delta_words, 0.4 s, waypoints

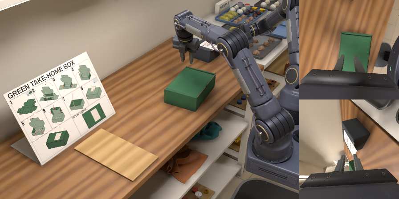R 415 952 1966, -93 34 -14, 36 92 -14, 26. L 166 890 1635, 12 97 23, 89 0 -46, 30. Base. Camera 1065, 0 56 83, 100 1 0

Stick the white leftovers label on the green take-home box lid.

R left 28 down 27 near 6 tipnear 1 tipleft 9 L right 0 B500500500
